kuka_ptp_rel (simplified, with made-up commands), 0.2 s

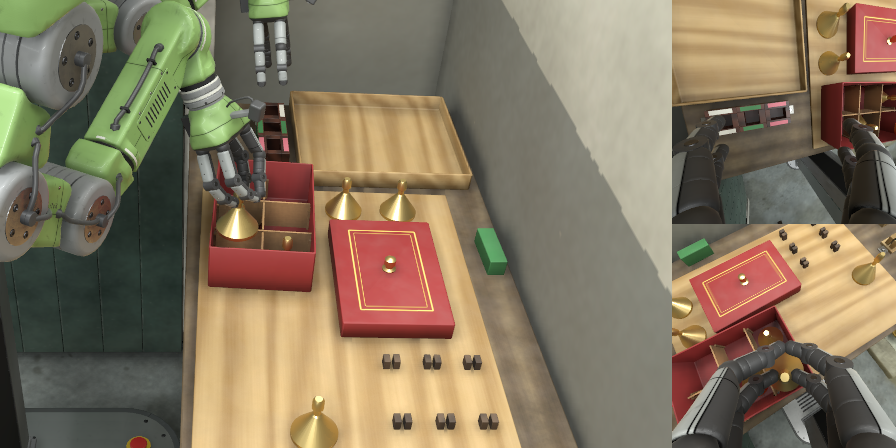R joints -65 -39 81 75 82 154 -75, 323 35 948, 42 -24 -87, -50 -87 0, 0, tips 19 -5 146, 18 8 146, -18 15 146, -18 -14 146. L joints 46 -30 94 50 125 165 152, 378 397 958, 14 -28 -95, -12 -96 27, 126, tips 18 74 147, 18 -74 147, -18 -74 147, -18 74 147. Torso joints 710. Base. Camera 262 -1077 1762, 14 78 -61, 99 -9 11

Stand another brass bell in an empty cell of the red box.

; hold
